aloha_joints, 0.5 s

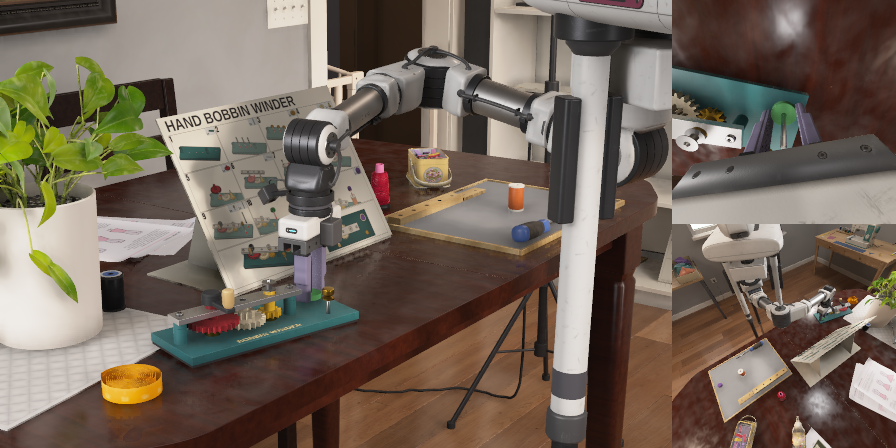R joints -23 102 -94 109 -81 82 90, 345 465 34, 2 1 -100, 66 -75 0, 33. Torso joints 661. Base. Camera -1139 999 583, 90 -35 -27, -37 -93 -1
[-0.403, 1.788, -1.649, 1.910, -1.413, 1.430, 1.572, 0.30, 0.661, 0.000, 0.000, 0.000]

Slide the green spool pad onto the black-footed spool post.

[-0.405, 1.784, -1.657, 1.911, -1.420, 1.425, 1.575, 0.40, 0.661, 0.000, 0.000, 0.000]
